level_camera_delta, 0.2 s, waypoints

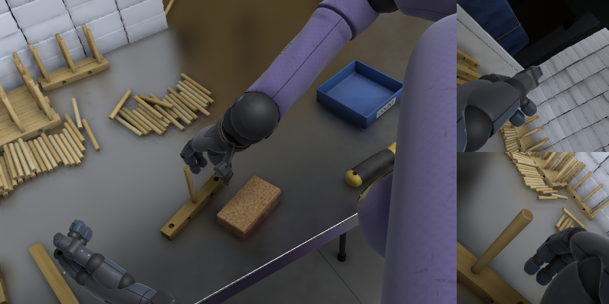R -102 718 609, 0 100 0, -79 0 61, 46, tips 16 9 105, 26 71 107, 7 71 107. L -193 512 359, -5 -16 99, 99 -14 2, 0, tips 59 -81 68, 26 -79 102, 7 -79 102. Camera 1515, -7 74 67, 100 10 0

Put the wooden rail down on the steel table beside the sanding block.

R510450520499500501501t500500500i500500500m500500500 L499500499t499500499i500500500m500500500
